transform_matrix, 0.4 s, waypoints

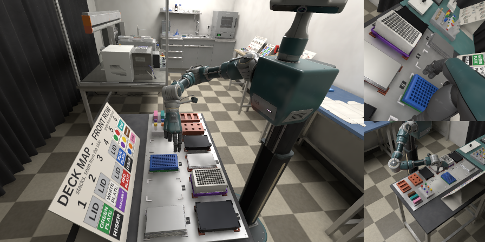R 420 -95 103, -1 0 -100, 18 98 0, 90, tips 15 -6 125, 24 99 125, 6 99 125, -10 40 66, -21 39 60. Base. Camera 595 481 613, -27 -79 -55, -96 29 5
matrix: -0.983 0.182 -0.011 0.420 0.182 0.983 0.000 -0.095 0.011 -0.002 -1.000 0.103; gripper: 0.090; thumb: 0.015 -0.006 0.125; index: 0.024 0.099 0.125; middle: 0.006 0.099 0.125; ring: -0.010 0.040 0.066; little: -0.021 0.039 0.060
base: 0.000 0.000 0.000

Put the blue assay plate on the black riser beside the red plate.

matrix: -0.983 0.183 -0.005 0.481 0.183 0.983 -0.001 -0.066 0.004 -0.002 -1.000 0.065; gripper: 0.091; thumb: 0.015 -0.006 0.124
